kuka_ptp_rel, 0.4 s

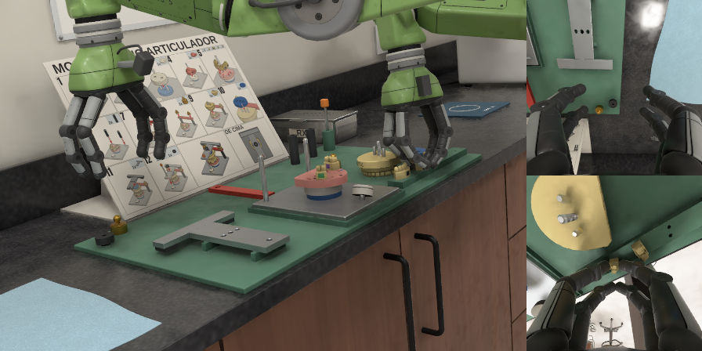R joints -25 -29 77 52 138 134 -84, 385 -18 37, -15 8 -99, -49 -87 0, 10, tips 18 -13 146, 18 14 146, -18 8 146, -18 -4 146. L joints 25 23 46 42 123 144 9, 569 421 144, 0 0 -100, -2 100 0, 80, tips 18 48 147, 18 -48 147, -18 -48 147, -18 48 146. Torso joints 813. Base. Camera -199 929 327, 68 -68 -25, -72 -68 -13

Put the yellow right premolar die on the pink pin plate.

R: PTP_REL {A1 -0.27, A2 -1.28, A3 5.95, A4 -1.40, A5 -4.11, A6 5.98, A7 -3.51}
R: GRIP(0.0)
L: GRIP(80.6)
